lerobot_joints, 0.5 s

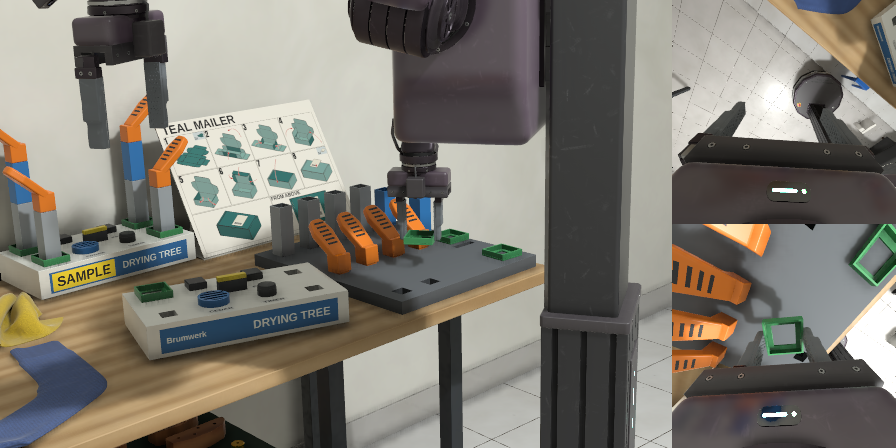R joints 75 98 -115 116 -52 -14 7, 255 -433 89, 0 0 -100, -99 -11 0, 53. L joints 14 136 -5 126 -69 42 126, 334 386 433, 0 0 -100, 0 -100 0, 110. Torso joints 826. Base. Camera -279 1340 616, 36 -90 -26, -93 -36 -4
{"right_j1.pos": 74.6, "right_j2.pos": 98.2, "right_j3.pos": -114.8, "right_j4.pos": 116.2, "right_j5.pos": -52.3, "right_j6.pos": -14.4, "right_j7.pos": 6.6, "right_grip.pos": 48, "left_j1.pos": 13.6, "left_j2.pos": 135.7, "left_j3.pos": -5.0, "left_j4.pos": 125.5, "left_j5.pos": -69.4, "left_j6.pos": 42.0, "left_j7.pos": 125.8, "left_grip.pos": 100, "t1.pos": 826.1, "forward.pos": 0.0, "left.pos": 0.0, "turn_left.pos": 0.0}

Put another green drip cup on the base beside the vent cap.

{"right_j1.pos": 78.6, "right_j2.pos": 77.3, "right_j3.pos": -112.5, "right_j4.pos": 118.2, "right_j5.pos": -60.9, "right_j6.pos": -17.4, "right_j7.pos": 22.3, "right_grip.pos": 44, "left_j1.pos": 13.9, "left_j2.pos": 135.6, "left_j3.pos": -5.1, "left_j4.pos": 125.7, "left_j5.pos": -69.4, "left_j6.pos": 42.0, "left_j7.pos": 125.7, "left_grip.pos": 100, "t1.pos": 826.3, "forward.pos": 0.0, "left.pos": 0.0, "turn_left.pos": 0.0}
